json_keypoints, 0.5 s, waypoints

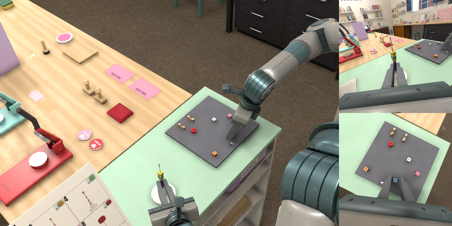R 481 -92 827, 28 9 -96, 30 -95 0, 27. L 497 240 867, 81 -47 -34, -51 -86 -1, 9. Base. Camera -4 624 1833, 52 -46 -72, -73 -68 -8
{"right": {"points": [447.2, -102.7, 941.8, 473.5, -69.4, 827.1, 488.0, -114.6, 827.1]}, "left": {"points": [400.3, 296.9, 908.4, 490.1, 227.5, 866.8, 504.8, 252.3, 867.2]}, "base": [0.0, 0.0, 0.000]}

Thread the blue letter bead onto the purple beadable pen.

{"right": {"points": [447.6, -100.8, 955.3, 478.5, -79.7, 840.8, 484.9, -99.2, 840.8]}, "left": {"points": [400.5, 296.8, 907.6, 492.4, 231.2, 865.8, 502.7, 248.6, 866.1]}, "base": [-0.2, 0.2, 0.000]}
